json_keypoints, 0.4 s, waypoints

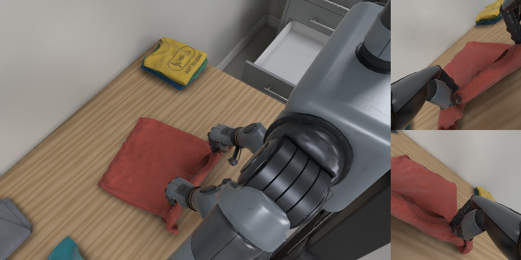R 316 -85 864, 6 -1 -100, 99 -15 6, 0, tips 14 39 123, 24 49 124, 6 53 126, -13 48 121. L 310 128 863, 5 -1 -100, -100 7 -5, 0, tips 16 -38 124, 24 -53 126, 6 -54 126, -13 -48 121. Base. Camera 79 460 1864, 28 -47 -83, -82 -57 4
{"right": {"points": [309.2, -83.5, 983.7, 306.4, -83.4, 863.3, 326.1, -86.4, 864.5], "thumb": [13.8, 39.0, 122.9], "index": [23.6, 49.1, 124.5], "middle": [5.6, 52.7, 125.8], "ring": [-12.6, 48.0, 121.1]}, "left": {"points": [303.9, 129.2, 983.0, 300.3, 128.5, 862.6, 320.2, 127.1, 863.7], "thumb": [15.9, -37.8, 124.2], "index": [24.0, -53.4, 125.7], "middle": [5.6, -54.1, 125.6], "ring": [-12.6, -47.8, 121.4]}, "base": [0.0, 0.0, 0.000]}

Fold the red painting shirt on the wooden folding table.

{"right": {"points": [301.9, -80.6, 983.5, 301.3, -81.3, 863.1, 321.1, -84.0, 864.6], "thumb": [23.1, 78.2, 99.4], "index": [21.8, 25.0, 111.1], "middle": [5.6, 37.4, 117.1], "ring": [-13.1, 48.4, 121.0]}, "left": {"points": [294.6, 131.9, 982.8, 293.3, 130.4, 862.4, 313.2, 128.9, 863.8], "thumb": [23.3, -81.0, 98.9], "index": [22.0, -26.2, 111.6], "middle": [5.6, -39.7, 117.7], "ring": [-12.1, -47.4, 121.2]}}
